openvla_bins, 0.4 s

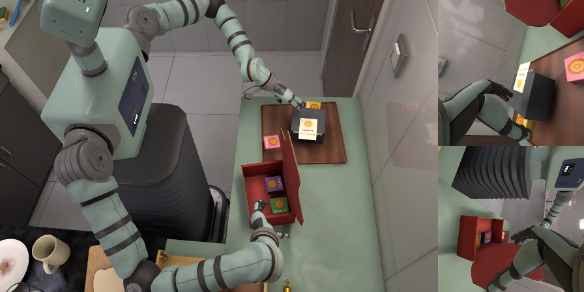R 147 197 877, 65 6 75, -52 -68 51, 81, tips 13 -10 103, 18 89 104, 3 90 105. L 257 -151 1202, 43 31 85, -76 -37 53, 66, tips 13 0 105, 18 -78 106, 3 -79 106. Base. Camera 1873, -12 -53 -84

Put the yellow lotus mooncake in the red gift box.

128 128 128 128 128 128 255 128 128 128 128 128 128 128 128 128 190 112 159 111 104 91 210 128 128 128 128 128 128 128 128 128 128 128 128
